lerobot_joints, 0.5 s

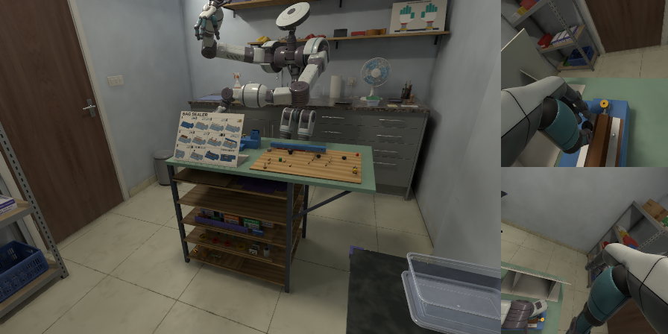R joints 113 47 -57 104 -104 106 -131, 650 -221 1494, 0 0 -100, 100 0 0, 119, tips 21 -14 152, 30 130 154, 6 130 155. L joints 78 15 -81 88 44 -69 46, 698 -172 924, -9 6 -99, -87 49 11, 21, tips 21 -41 151, 34 -82 155, 8 -82 155. Torso joints 544. Base. Camera 1834 1043 1395, -70 -58 -41, -63 78 -4
{"right_j1.pos": 113.2, "right_j2.pos": 47.4, "right_j3.pos": -56.9, "right_j4.pos": 103.9, "right_j5.pos": -104.3, "right_j6.pos": 106.3, "right_j7.pos": -130.6, "right_grip.pos": 100, "right_thumb_x.pos": 21.3, "right_thumb_y.pos": -13.6, "right_thumb_z.pos": 151.9, "right_index_x.pos": 30.0, "right_index_y.pos": 129.6, "right_index_z.pos": 153.6, "right_middle_x.pos": 5.7, "right_middle_y.pos": 130.3, "right_middle_z.pos": 154.5, "left_j1.pos": 77.8, "left_j2.pos": 14.5, "left_j3.pos": -81.4, "left_j4.pos": 87.9, "left_j5.pos": 44.3, "left_j6.pos": -68.9, "left_j7.pos": 45.8, "left_grip.pos": 18, "left_thumb_x.pos": 20.7, "left_thumb_y.pos": -40.8, "left_thumb_z.pos": 151.5, "left_index_x.pos": 34.0, "left_index_y.pos": -82.4, "left_index_z.pos": 155.1, "left_middle_x.pos": 7.7, "left_middle_y.pos": -82.0, "left_middle_z.pos": 155.0, "t1.pos": 543.9, "forward.pos": 0.0, "left.pos": 0.0, "turn_left.pos": 0.0}

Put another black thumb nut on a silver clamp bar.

{"right_j1.pos": 113.1, "right_j2.pos": 47.3, "right_j3.pos": -57.0, "right_j4.pos": 103.9, "right_j5.pos": -104.4, "right_j6.pos": 106.3, "right_j7.pos": -130.6, "right_grip.pos": 100, "right_thumb_x.pos": 21.2, "right_thumb_y.pos": -13.5, "right_thumb_z.pos": 151.9, "right_index_x.pos": 30.0, "right_index_y.pos": 129.5, "right_index_z.pos": 153.6, "right_middle_x.pos": 5.7, "right_middle_y.pos": 130.2, "right_middle_z.pos": 154.5, "left_j1.pos": 78.9, "left_j2.pos": 24.1, "left_j3.pos": -79.1, "left_j4.pos": 100.3, "left_j5.pos": 43.9, "left_j6.pos": -75.1, "left_j7.pos": 52.7, "left_grip.pos": 36, "left_thumb_x.pos": 21.1, "left_thumb_y.pos": -26.8, "left_thumb_z.pos": 153.4, "left_index_x.pos": 34.0, "left_index_y.pos": -89.7, "left_index_z.pos": 154.1, "left_middle_x.pos": 8.7, "left_middle_y.pos": -89.3, "left_middle_z.pos": 154.0, "t1.pos": 544.5, "forward.pos": 0.1, "left.pos": 0.0, "turn_left.pos": 0.0}
